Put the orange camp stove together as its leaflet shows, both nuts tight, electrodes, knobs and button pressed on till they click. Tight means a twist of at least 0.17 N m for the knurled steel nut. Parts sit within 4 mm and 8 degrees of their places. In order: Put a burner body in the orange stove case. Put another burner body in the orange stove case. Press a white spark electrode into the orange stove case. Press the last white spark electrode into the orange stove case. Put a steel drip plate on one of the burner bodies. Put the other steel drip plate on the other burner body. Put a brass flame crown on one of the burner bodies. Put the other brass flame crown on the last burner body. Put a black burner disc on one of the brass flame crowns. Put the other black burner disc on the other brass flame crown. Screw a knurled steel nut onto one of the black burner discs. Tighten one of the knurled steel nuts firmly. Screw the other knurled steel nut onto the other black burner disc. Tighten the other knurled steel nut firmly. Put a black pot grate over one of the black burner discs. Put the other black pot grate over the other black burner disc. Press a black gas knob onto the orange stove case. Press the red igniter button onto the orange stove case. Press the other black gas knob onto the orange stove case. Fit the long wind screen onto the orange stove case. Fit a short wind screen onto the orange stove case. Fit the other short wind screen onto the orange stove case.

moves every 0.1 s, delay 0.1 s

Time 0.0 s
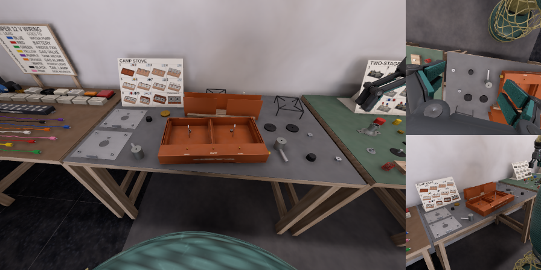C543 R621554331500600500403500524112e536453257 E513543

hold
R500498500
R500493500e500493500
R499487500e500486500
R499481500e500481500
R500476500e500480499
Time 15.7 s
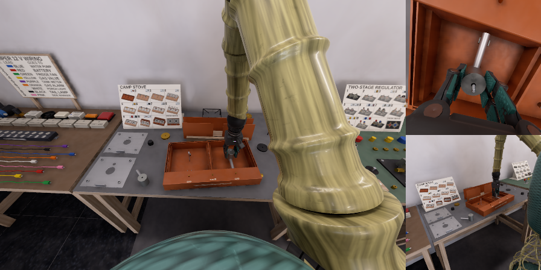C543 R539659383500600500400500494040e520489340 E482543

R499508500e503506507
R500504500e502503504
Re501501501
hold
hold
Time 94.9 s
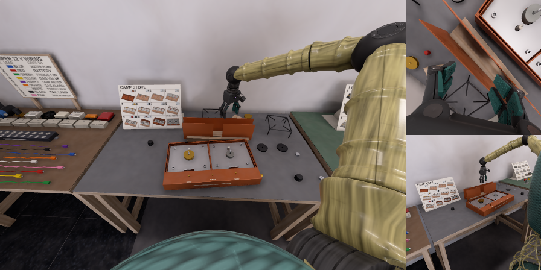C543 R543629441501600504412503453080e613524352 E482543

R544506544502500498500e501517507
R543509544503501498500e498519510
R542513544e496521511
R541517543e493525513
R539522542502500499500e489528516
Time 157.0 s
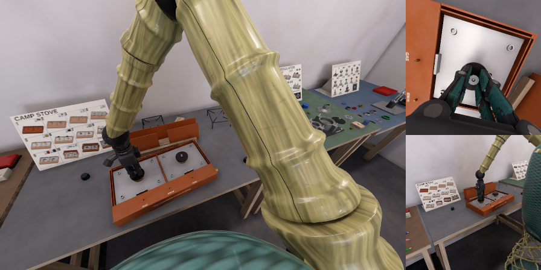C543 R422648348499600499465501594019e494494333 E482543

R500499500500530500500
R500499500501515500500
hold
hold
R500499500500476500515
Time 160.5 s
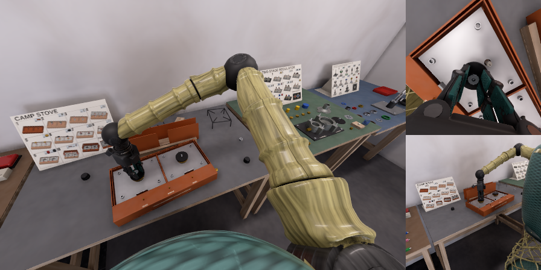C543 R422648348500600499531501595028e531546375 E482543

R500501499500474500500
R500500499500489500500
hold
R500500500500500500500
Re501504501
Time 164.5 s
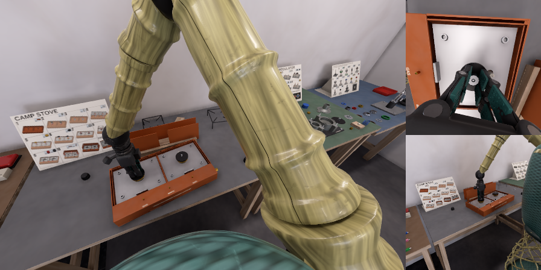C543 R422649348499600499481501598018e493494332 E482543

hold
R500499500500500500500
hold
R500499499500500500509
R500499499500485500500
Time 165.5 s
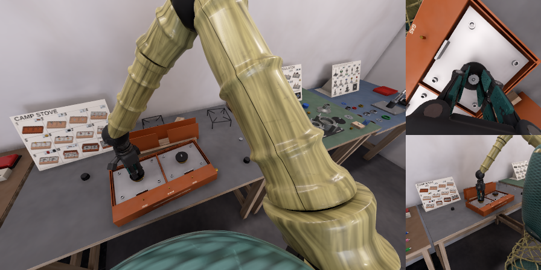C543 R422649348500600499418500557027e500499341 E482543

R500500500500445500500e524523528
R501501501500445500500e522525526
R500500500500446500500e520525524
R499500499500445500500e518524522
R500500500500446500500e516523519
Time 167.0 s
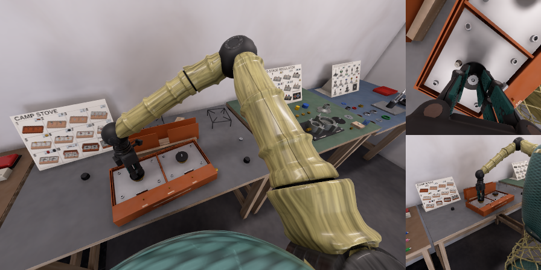C543 R422648348500600499584500445027e527535371 E482543

R500500499500450500500
R500500500500450500500e505513505
R500500500500450501500
R500500500500450500500e504512504
R500500499500450500500e503512504
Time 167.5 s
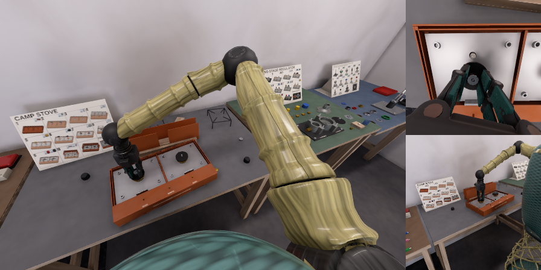C543 R423648348500600499596500528027e529541373 E482543

R499500499500450500500e504512504
R500500500500450500500
R500500500500450500500e503510503
R500499500500453500500
R500500500500462500500e504509503
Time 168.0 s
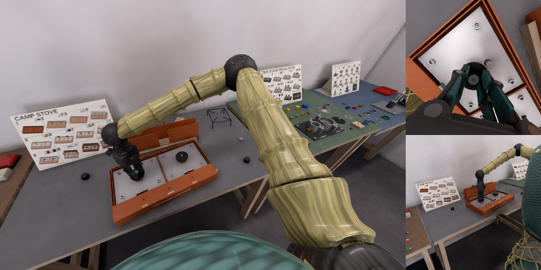C543 R422648348500600499533500594027e531547375 E482543

R500501500500473500500
R500501499500486500500
hold
hold
R500499500500500500500
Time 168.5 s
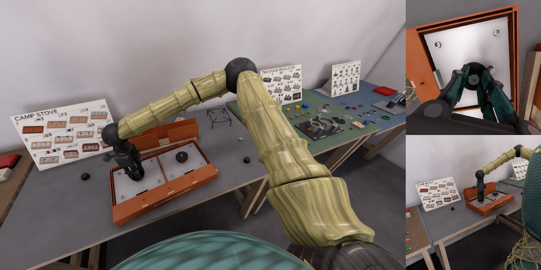C543 R422648348500600500500500600027e532549376 E482543

hold
R500500500
R500500500500506500489
R500500500500525500500e499497499
R500500500500543500500
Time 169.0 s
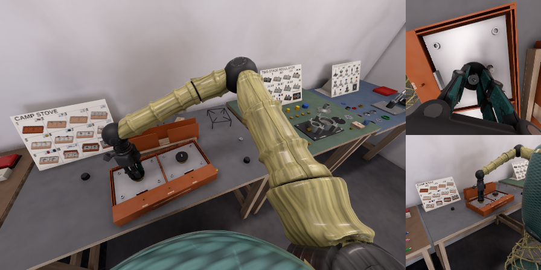C543 R423648348500600500508500600021e532549376 E482543

R500500499500550500500e496491497
R500500500500551500500e498492498
R500500500500550500500e497491497
R500500500500550500500e496488496
R500500500500551500500e496489496
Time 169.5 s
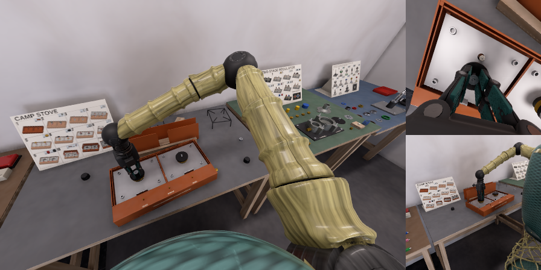C543 R422648348500600499590501544019e530543374 E482543

R500500500500551500500e496489496
R501500500500550500500e495487495
R501500500500550499500e494487495
R501500500500550499500e495487495
R501500500500550500500e494486494
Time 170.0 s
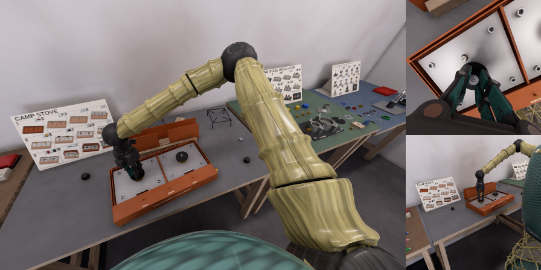C543 R422648348500600499587500451019e528536372 E482543

R501500500500550500500e493485493
R501500500500552499500e491485492
R501500500500553499500e492484492
R501500500500552499500
R501500500500553500500e490481489
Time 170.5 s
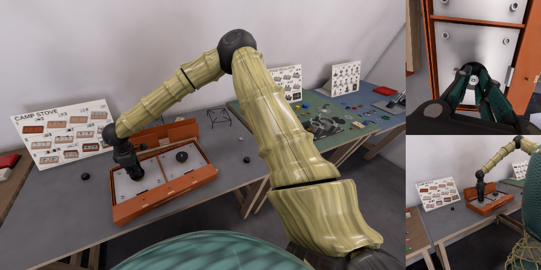C543 R422649348499600499517499402019e524530368 E482543

R501500499500553499500e490482489
R501500499500553499500e488481488
R500500499500552499500
R500500499500552499500e485478484
R500500499500553500500e485479483
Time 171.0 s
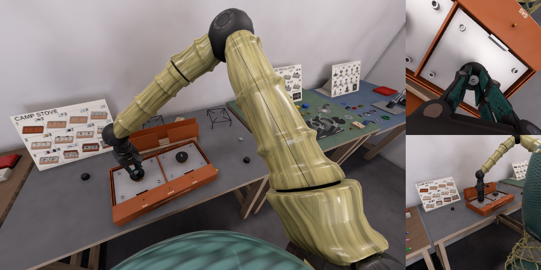C543 R422649348500600499426499432019e518519362 E482543

R501500500500555500500e483477480
R500500500500555499500e480476478
R500500499500555499500e478476476
R500499499500555499500e477476473
R500499499500555499500e476477471
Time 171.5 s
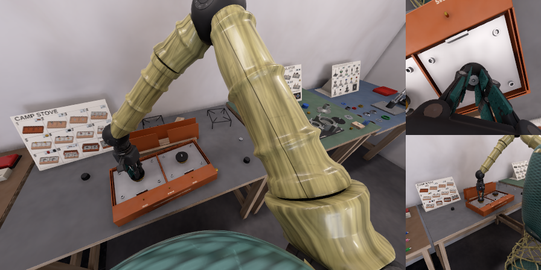C543 R422649348499600499404500530019e509507351 E482543

R500499499501556500500e475478469
R500499499501555500500
R500499499500547500500
R500499499500537499500e482489478
R500499500500522499500
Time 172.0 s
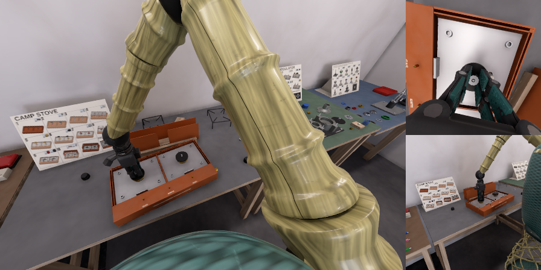C543 R422649348499600499471500596019e496496336 E482543

R500499500500509500500
hold
hold
R500499499501476500509
R500499499501454500500e521512525
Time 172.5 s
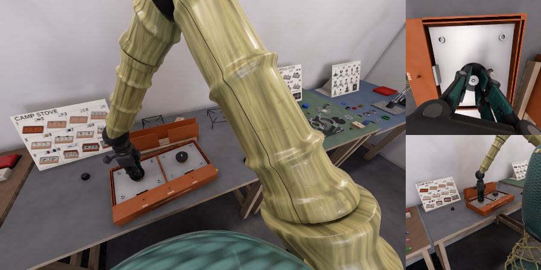C543 R423649348500600499480501598018e493495333 E482543

R501499500500446500500
R501501501500446500500e526521532
R500501500500446500500
R499500499500446499500e523523528
R500500500500447499500
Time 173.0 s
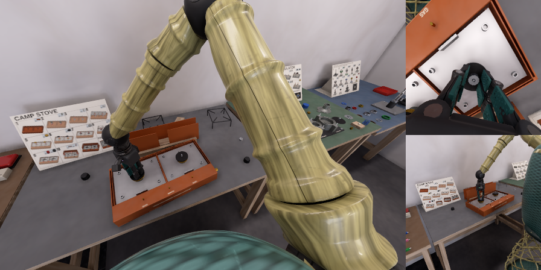C543 R423648348500600500406500534028e506503347 E482543

R501501501500447500500e520524524
R500500500500446500500
R500500499500446500500e517524520
R499500499500446500500
R500500500500447500500e515523517
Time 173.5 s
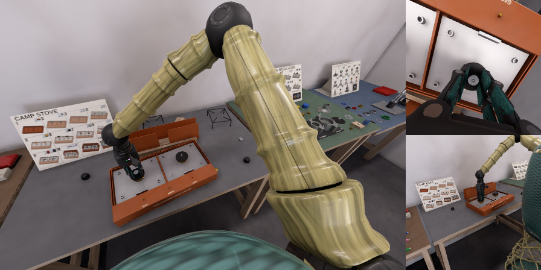C543 R423648348500600500422500437028e516516360 E482543

R500500500500447500500
R500501500500447500500e512521513
R500501499500448500500
R500500500500448500500e510518510
R500500500500449500500
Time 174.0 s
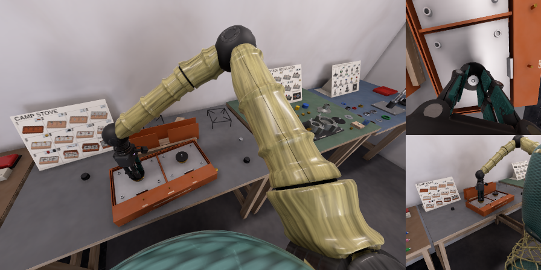C543 R423649348500600499512500401028e523528367 E482543

R500500500500449500500e508517508
R500500499500449500500
R499500499500449500500e506515507
R499500500500456500500
R500500500500466500500e504510504
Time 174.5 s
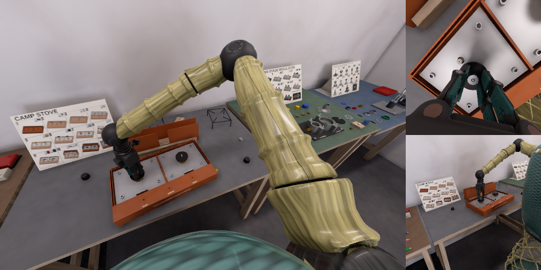C543 R422649348500600499588500453028e527537371 E482543

R500500500500480500500
hold
hold
R500500499500521500489e498495498
R500500499500543500500e496489496
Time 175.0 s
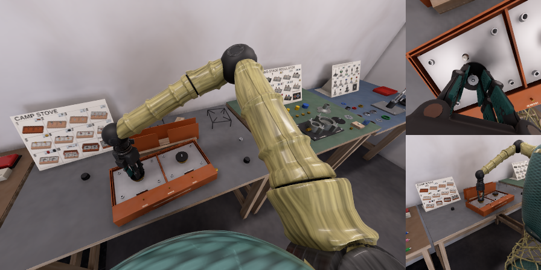C543 R422649348500600499596500473027e528539373 E482543

R500500500500550500500
R501500500500551500500e494485493
R501500500500551500500e494486493
R501500500500552499500e492485492
R500500500500553499500e490483491
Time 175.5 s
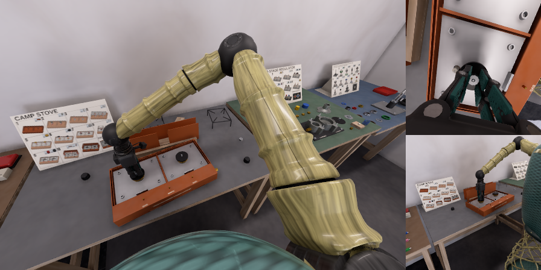C543 R422649348499600499533499406018e525532369 E482543

R500500499500553499500e490482490
R500500499500552500500e490481489
R501500500500552500500e489480488
R500499500500553499500e487479486
R500499500500554499500e485478484
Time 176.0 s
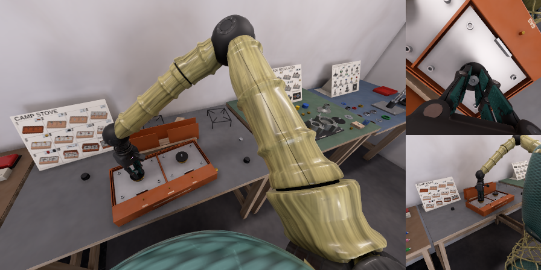C543 R422649348499600499438499421019e520522364 E482543

R500499500500554500500e485477483
R500500500500483500500
hold
hold
hold
